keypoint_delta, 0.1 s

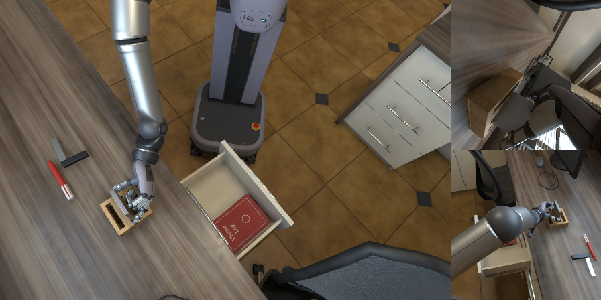R -173 669 137, -71 42 -57, 62 0 -78, 61, tips 13 -11 103, 13 89 104, 5 37 63, -9 34 56. Camera 1086, 10 91 40, 99 -11 0

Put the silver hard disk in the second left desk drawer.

R500500500503501497497501504t500504501i500497501m500500500r500500500
